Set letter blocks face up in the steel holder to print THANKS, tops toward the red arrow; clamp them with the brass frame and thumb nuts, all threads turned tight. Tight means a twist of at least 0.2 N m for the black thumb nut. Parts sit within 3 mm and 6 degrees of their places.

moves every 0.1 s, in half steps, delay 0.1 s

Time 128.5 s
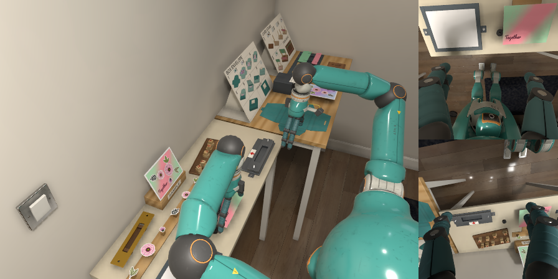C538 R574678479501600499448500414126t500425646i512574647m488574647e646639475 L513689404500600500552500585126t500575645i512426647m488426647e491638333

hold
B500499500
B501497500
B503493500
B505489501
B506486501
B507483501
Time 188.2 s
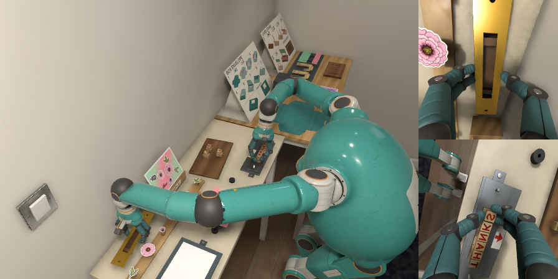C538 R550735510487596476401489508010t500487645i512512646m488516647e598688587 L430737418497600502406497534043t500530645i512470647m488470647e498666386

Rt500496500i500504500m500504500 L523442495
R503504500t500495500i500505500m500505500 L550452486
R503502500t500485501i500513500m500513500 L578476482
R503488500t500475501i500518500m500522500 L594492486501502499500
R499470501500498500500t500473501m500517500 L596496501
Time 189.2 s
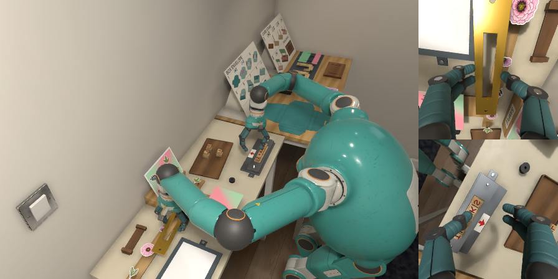C538 R539722517498598478405491469052t500464645i512533646m488534647e591682583 L469727425497600501406497535043t500530645i512470647m488470647e512657364

R417498552517404503500 L565498570501502499500
R420500549517402506500 L567498572
R420500549515402508500 L567498572500502497500
R419500551512406510500 L564498572
R420500552511412512500 L564498572500502500500e476490550
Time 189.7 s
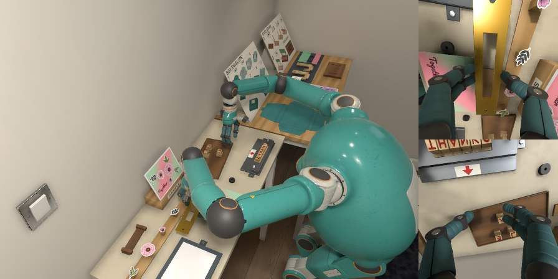C538 R517722531506600493466495406051t500465645i512533646m488533647e577679573 L487727445498600502407497537043t500530645i512470647m488470647e507656373

R430500548508430512500 L564498572e475488559
R443500539507448510500 L565496573501502499500e475492564
R459500527504468507500 L565498573501504499500e476494568
R474502516501484504500 L564498572e479492574
R488500508501494504500 L564498572
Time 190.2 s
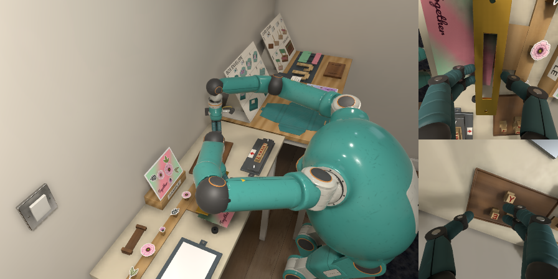C538 R504723541502600498508498400051t500465645i512533646m488533647e572677568 L504727464497600502408497539043t500530645i512470647m488470647e500653391

L565496573
R500500500 L564500572500502500500
R500500500500500500500 L564498572
L564498572501502499500e502492591
L564498572501502499500e509490592
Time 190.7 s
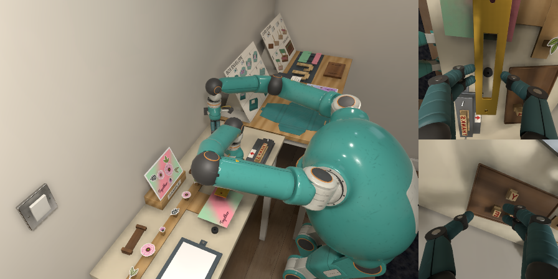C538 R503722541500600499509499400051t500465645i512533646m488533647e572677568 L520727482497600502408497540043t500530645i512470647m488470647e497653410

L564498572500502500500e515494595
L565498573e519498594
L564496572e525496589
L563498570501502499500
L564498572
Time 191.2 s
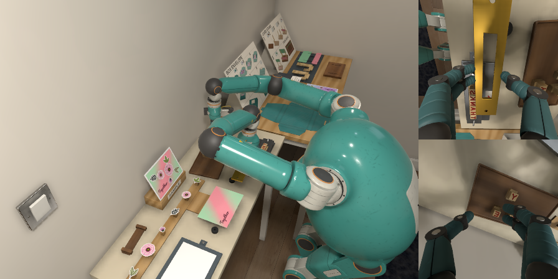C538 R503722541500600499509499400051t500465645i512533646m488533647e572677568 L537727502497600501409497541043t500530645i512470647m488470647e502651436

L564498572
L558498566501502501500
L553498557
L542502545
L530508535
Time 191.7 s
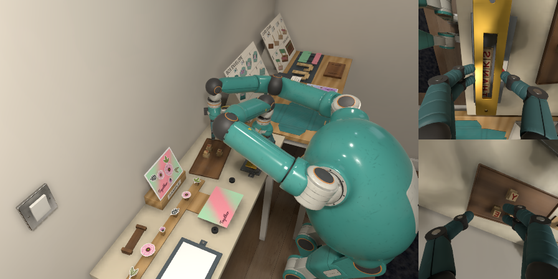C538 R503722541500600499509499400051t500465645i512533646m488533647e572677568 L554727521497600502409496542043t500530645i512470647m488470647e514653460

L516512520
L507512507
L501508501
R500500500
hold
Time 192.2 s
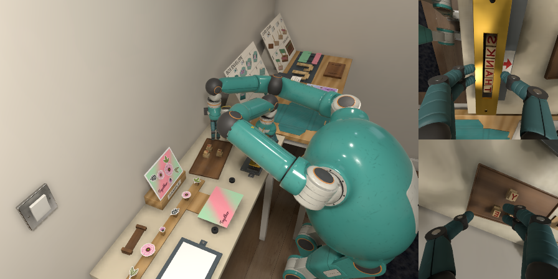C538 R503722541500600499509499400051t500465645i512533646m488533647e572677568 L556730524497600502409496542043t500530645i512470647m488470647e516655463

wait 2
L499498499497500500500
L496498498493502501500
L494500497491502503500
L499502499494502503500
L500502500
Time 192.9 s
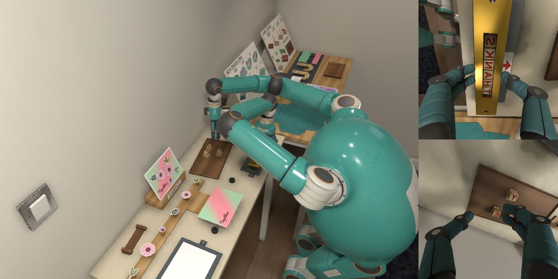C538 R503722541500600499509499400051t500465645i512533646m488533647e572677568 L555730523496600498410497543043t500530645i512470647m488470647e517655464

L500502500
L500504500
L500504500
L500504500
L500504500
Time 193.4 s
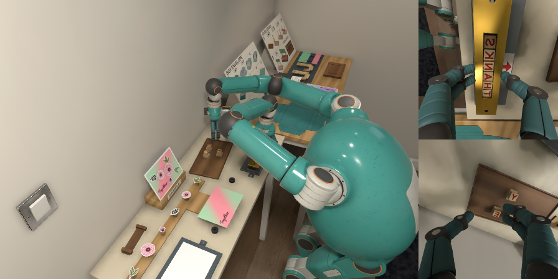C538 R503722541500600499509499400051t500465645i512533646m488533647e572677568 L555732523496600497410497543043t500530645i512470647m488470647e517656464

L501504499
L501506499
L500508500
L500508500
L500506500
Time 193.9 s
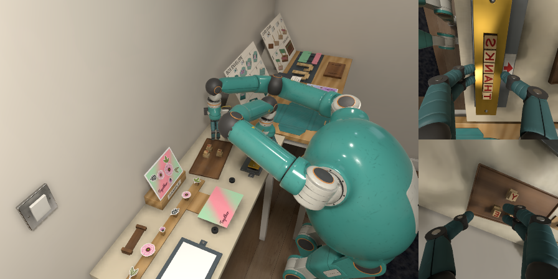C538 R503722541500600499509499400051t500465645i512533646m488533647e572677568 L555734523496600497410497543043t500530645i512470647m488470647e517657465

hold
hold
L500500500t500490497i500508498m500507498
Lt500496499i500503499m500503499
Lt500501500i500499500m500499500
Lt500502500i500498500m500498500
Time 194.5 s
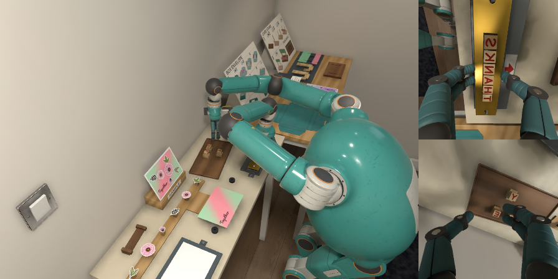C538 R503722541500600499509499400051t500465645i512533646m488533647e572677568 L555735523496600497410497543044t500531645i512469647m488470646e517658465

Lt500503500i500497500m500497500
Lt500504500i500496500m500496500
Lt500505500i500495500m500495500
Lt500504500
hold
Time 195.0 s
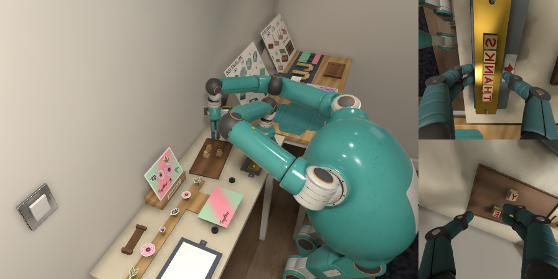C538 R503722541500600499509499400051t500465645i512533646m488533647e572677568 L555735523496600497410497543053t500535645i512465647m488465646e517658465

hold
hold
L500488500
L499472499
L496446493500496497500
L489428483499490496500
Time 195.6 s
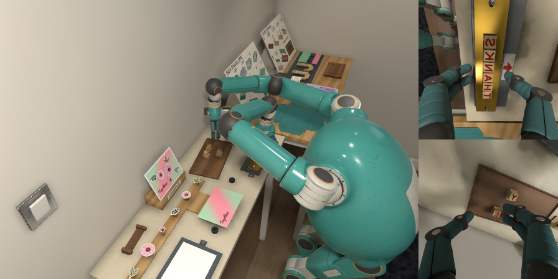C538 R503722541500600499509499400051t500465645i512533646m488533647e572677568 L555732523496600497410497543057t500538645i512463647m488463646e517656464

L473444454497482494500e474460448
L459474426497476491500
L449492410498468489500
L450498408496464487500
R503500489500498500500 L450500408496462487500
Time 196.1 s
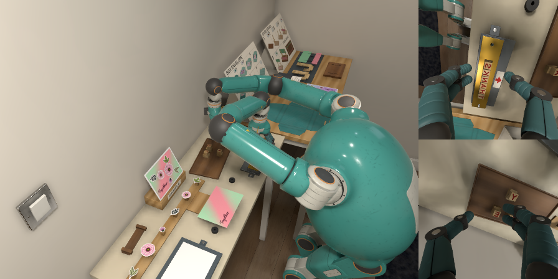C538 R503722541500600499509499400051t500465645i512533646m488533647e572677568 L546720506504600496403505522057t500538645i512463647m488463646e505649442

R508502473500496500500 L450500408498460486500
R515504448500494500500e493500493 L450500408499458484500
R521508426500490500500e489500488 L448500406502454485500
R526508410500484500500 L450500408502454485500
R528510403500482497500 L448500406503454486500
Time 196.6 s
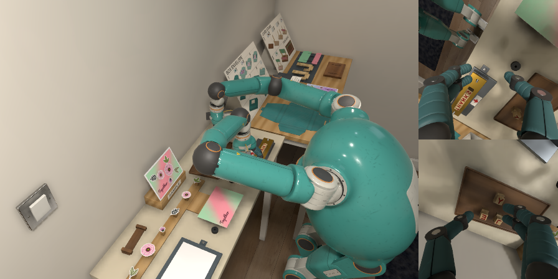C538 R506723530500600499514499401051t500465645i512533646m488533647e571677567 L534720483518598501402518487057t500538645i512463647m488463646e498651414

R528508403499480499500 L448500406506454486500
R529508402500480500500 L450500405506454486500
R529508402500480500500 L450500408508456488500
R528510403500480500500 L450500408508458488500
R526514410499482499500 L450500405507462490500
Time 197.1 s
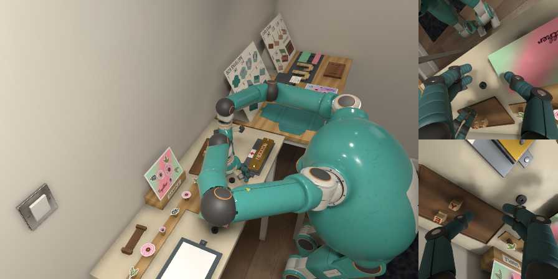C538 R515726501501600499534499406051t500465645i512533646m488533647e563680556 L519720455528594519422533447057t500538645i512463647m488463646e510655367

R524518417499486499500 L450500405507464493500
R516532441500492500500 L451502409507468493500
R510544469500496500500 L455504416506472495500
R503540489 L464514432504480496500
R500526497e501508501 L473524451501488499500
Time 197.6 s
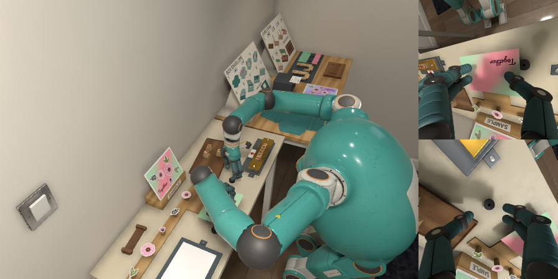C538 R520734485501600499543499410051t500465645i512533646m488533647e559686548 L507721431526590534444543429057t500538645i512463647m488463646e530656347

R499512501 L485526473500494500500
L495522488
L499512499
R501500501
hold
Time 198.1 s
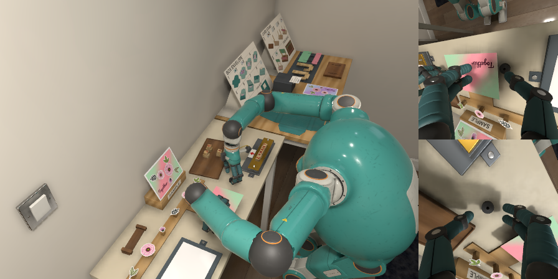C538 R519736485501600499543499410051t500465645i512533646m488533647e559686548 L504726426525590536447544427057t500538645i512463647m488463646e531656346

L500500500
hold
hold
R500512503t500507500i500493500m500492499 L500510506
R503524506t500512500i500488500m500488499 L501518510
R503526506t500511500i500488500m500488500 L502524511
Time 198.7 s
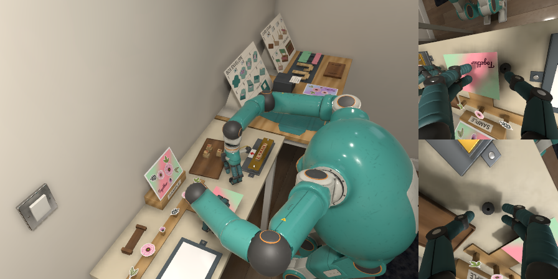C538 R520739486501600499543498410039t500471645i512528646m488527646e560687549 L504728427525590536447544427057t500538645i512463647m488463646e530656347

R500520503499500501500t500511500i500488500m500489500 L504524513
R500512500t500502500i500499500m500499500 L507520513
Rt500505499i500496499m500496499 L507518510
Rt500509497i500494498m500494498 L503516506
Rt500510497i500493498m500493498 L500512503
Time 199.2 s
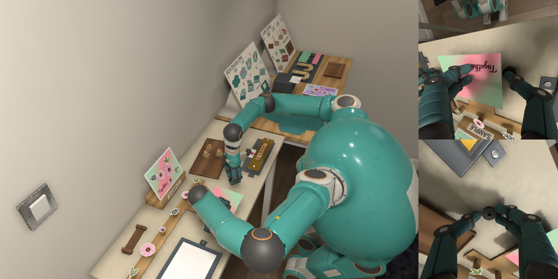C538 R520741487500600499543499410020t500481644i512518646m488518646e560689550 L505733430525590536447544427055t500536645i512463647m488463646e527657349

L501510501
Ri500495499m500495499 Lt500505501
hold
Ri500495499 Lt500508502
Rt500507499 Lt500509502
R500504500 Lt500510502
hold
Rt500507498i500493498m500493498 L497506497t500511501
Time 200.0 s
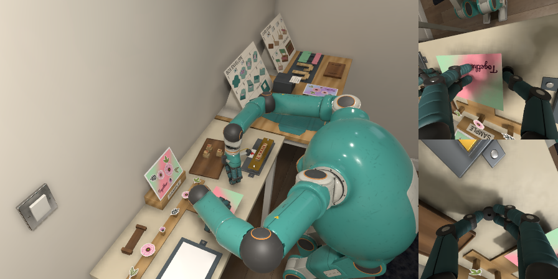C538 R520741486500600498543498410016t500483644i512517646m488517646e560689550 L505734431524590535447543427054t500534645i512463647m488463646e527657349

L495506494t500511501
L488506484t500512501
L482508478t500512501
L480508475
L480508475t500512501
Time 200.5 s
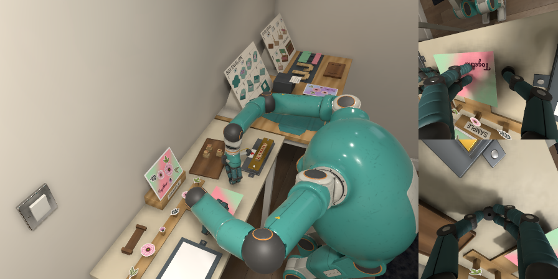C538 R520741486500600498543498410016t500483644i512516646m488516646e560689550 L503733428525590535447543427055t500536645i512463647m488463646e528657349

L485508481t500513501
L492508488
L497504494
L500500497t500512502
L499494499
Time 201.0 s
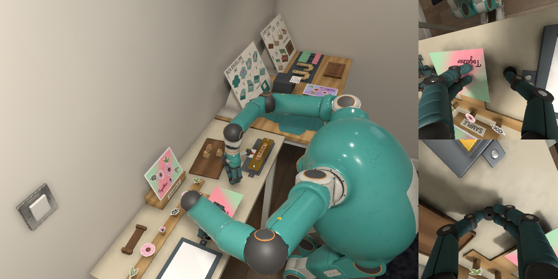C538 R520741486500600498543498410016t500483644i512516646m488516646e560689550 L500733424524590535447543427061t500541646i512463647m488463646e529656348

L500486500t500508501
L500478500t500504500
L499474499500506500500t500495499
L493478496493534507500t500491499
L489482494485564516500t500491499
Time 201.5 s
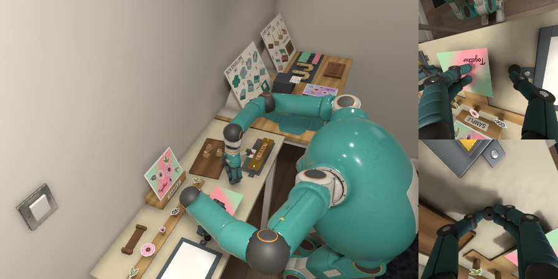C538 R520741486500600499543499410016t500483644i512516646m488516646e560689550 L500728424526591533443542429065t500545646i512463647m488463646e530656347

L486492494482580522500
L488500490485582525500
L489504488489582526500
L490506490493580528500
L490512490499578528500
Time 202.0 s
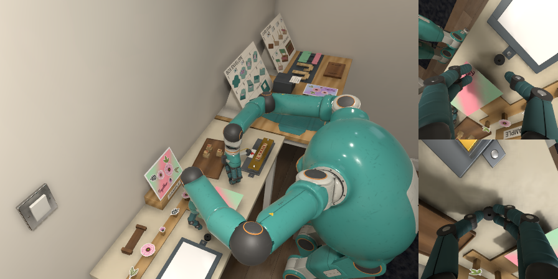C538 R520741486500600499543499410016t500483644i512516646m488516646e560689550 L496727420515599502401515492058t500538645i512463647m488463646e521657354

L493516490502572526500
L496516493502546517500
L499516496501520507500
hold
hold
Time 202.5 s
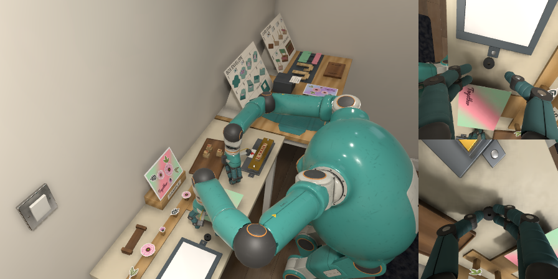C538 R520741486500600498543498410016t500483644i512516646m488516646e560689550 L495731419502600500404502529058t500538645i512463647m488463646e523657352

L499500501
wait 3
L495506494t500492500i500509500m500508500
L492514488t500488500i500512500m500512500
L493526490t500488500i500512500m500512500
L496536496t500488500i500513500m500512500
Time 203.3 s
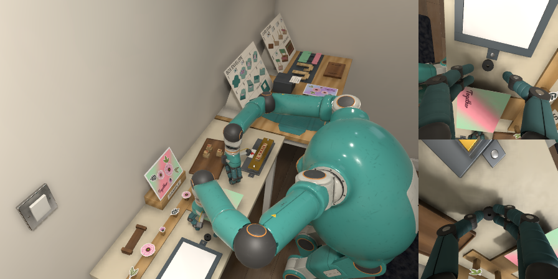C538 R520741486500600498543498410016t500483644i512516646m488516646e560689550 L494733417502600500404502528042t500530646i512471647m488471647e523657352

L500536500t500488500i500511500m500512500
L500528500t500496499i500503499m500503499
L500518500t500497500i500503500m500502500
Lt500498500i500502500m500501500
L500508500499500499500t500495499i500506499m500505499
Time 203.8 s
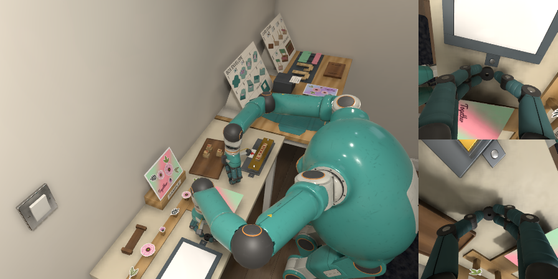C538 R520741486500600498543498410016t500483644i512516646m488516646e560689550 L493739417501600500404501528021t500519645i512481647m488481646e522658352

Lt500491497i500508498m500507498
L501508499t500491497i500509497m500507498
hold
hold
R499492499 L501494499i500507498
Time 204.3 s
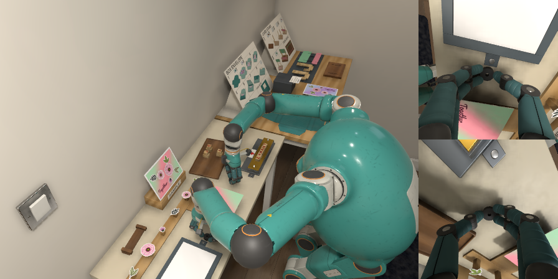C538 R520741486500600498543498410016t500483644i512516646m488516646e560689550 L493739417501600500404501528016t500517644i512483646m488484646e522659353

R500474500500498500500 L503476500
R504444502500494500500 L504448507500496500500
R511426512500486500500 L511430517500492500500
R531442539500472500500t500509497 L528448545500486500500
R551470567501460499500 L544476574500482500500
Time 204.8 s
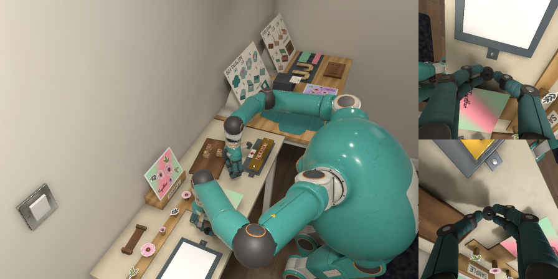C538 R521731487500600498547498412016t500483645i512516646m488516646e560683551 L495730419502600500403502525016t500517645i512483646m488484646e523657352

R561492580501450499500e554492578 L552494588499478499500
R562498581501442499500e562476581 L553498590500474497500
R564502580501436499500e569476577 L553500587501470499500e445508573
R565500579501434499500e575490572 L555500585500468500500e448504582
R565500582501434499500e581496567 L553500587500468500500e450504590
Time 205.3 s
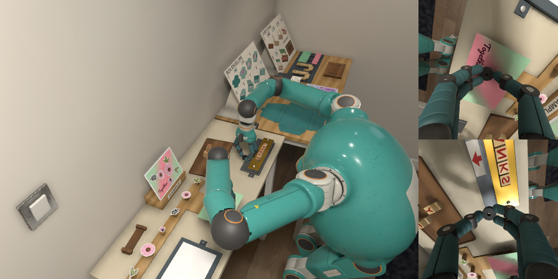C538 R536727508501600499583499444015t500483645i512516646m488516646e575678571 L508727441502600500400502504016t500517645i512483646m488484646e509660367

R562502581501434499500 L553502587501468499500
R564500580501434499500 L553500587501466499500
R562500579501438499500 L553500587500466500500
R561500577501446499500 L553500587500468500500e476500610
R557502573500454500500 L552500585501468499500e489498611
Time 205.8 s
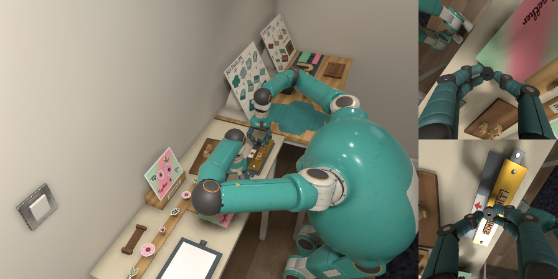C538 R554727530501600501600499502015t500483645i512516646m488516646e599677588 L522727465502600500404502474016t500517645i512483646m488484646e497661394

R546506558500466500500 L552500585501470499500e497500612
R535512544501478499500 L553502587500472500500e503502612
R518516525501490499500 L549500582500476500500e510498602
R505518509 L547502577501480499500
R500510500 L540502564503486500500
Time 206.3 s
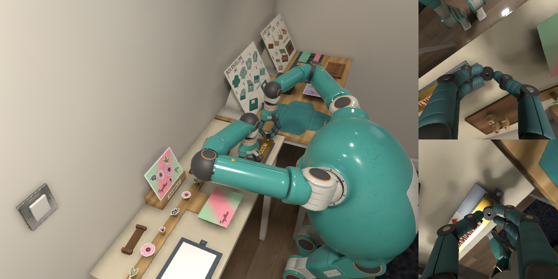C538 R565729544501600501596498529015t500483645i512516646m488516646e620675594 L538727490502600500415502447016t500517645i512483646m488484646e497661429

L532508549501490501500
L519512529500494500500
L507514513
R500500500 L500510503
hold
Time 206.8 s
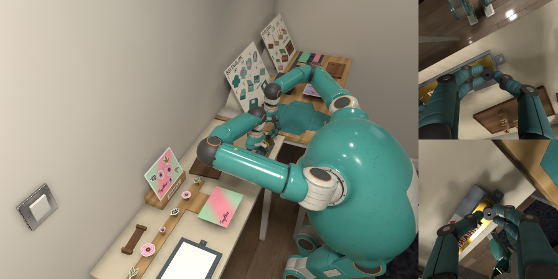C538 R565730544501600501596498529015t500483645i512516646m488516646e619675594 L543729500502600501419502442016t500517645i512483646m488484646e500663439

hold
hold
R500502500500498500500
hold
R500500500
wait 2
R500500500 L500502500
R500502500i500495499 L499504499
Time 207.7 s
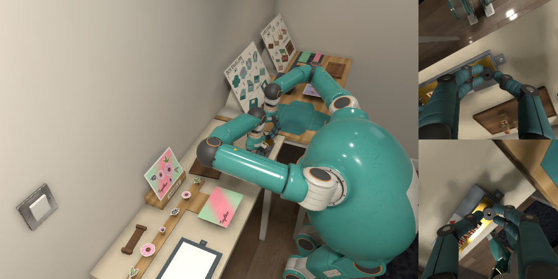C538 R565730544501600501595498530015t500483645i512516646m488516646e620675594 L543729500501600501419502442016t500517645i512483646m488484646e500663438

R503506500 L499508499
R503510500 L500510500
R500510500 L500510500
R499508501 L500508500
R500506500 L500506500
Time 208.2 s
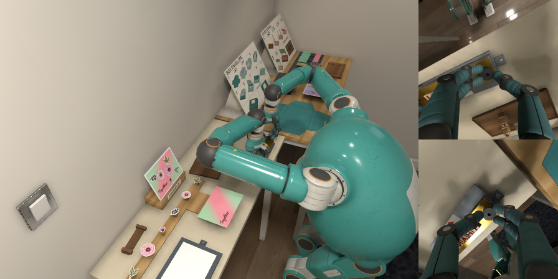C538 R565732544501600501595498530015t500483645i512516646m488516646e620676594 L543732500502600501419502442016t500517645i512483646m488484646e500664438

R500504500500506500500 L500504500500504500500
R500502500500528500500t500507497i500496499m500495499 L500504500500528500500
R500500503500556500500 L500504500500556500500
R500500503499582501500 L499504501500584500500
R501500501499600501500m500494498e506492500 L499504501500606500500e500508503
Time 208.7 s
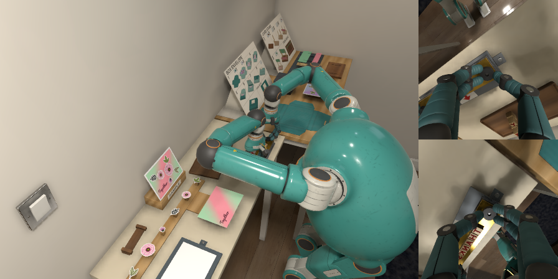C538 R565733544501600501600498509016t500483645i512516646m488517646e620677594 L543732500502600501408502460016t500516645i512483646m488484646e499665439

R501500501497608500500 L500504503501616499500
R501500501499610499500 L501504501501618499500
R501502501500612500500 L501504501501618501500
R500500500500610500500 L501504501501618501500
R500500500499610501500t500508497i500495498m500493498e506490500 L500504500500618500500e503504506
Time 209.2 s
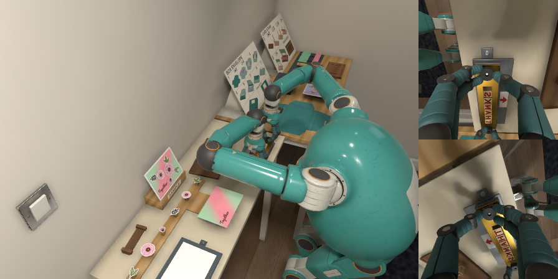C538 R566733545501600499554499416015t500483645i512516646m488517646e621676594 L543732500502600499426502567016t500516645i512483646m488484646e499668440

R500502500499610501500 L501504499500618500500
R501500499499612501500i500494498 L501504499500620500500
R500500500497612500500 L501504499500620500500
R500500500497610500500 L501504499500618500500
R499500499500610500500 L500504497500618500500
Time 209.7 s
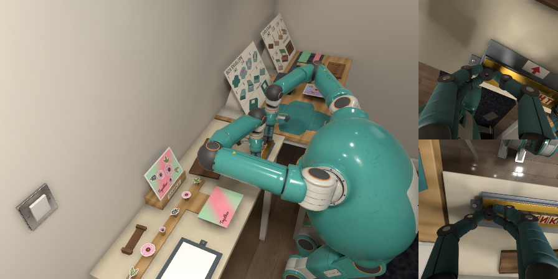C538 R566733544500600498464498407015t500483645i512516646m488516646e623674594 L544732500500600498515502599016t500516645i512483646m488484646e500669441

R499502499500610500500e497494500 L500504497500618500500
R499502499499610501500 L500504497501618501500e500500500
R499500499499610501500 L499504499501618501500
R499500499497610500500 L499504499500618500500
R497502500497610500500 L497504497500618500500
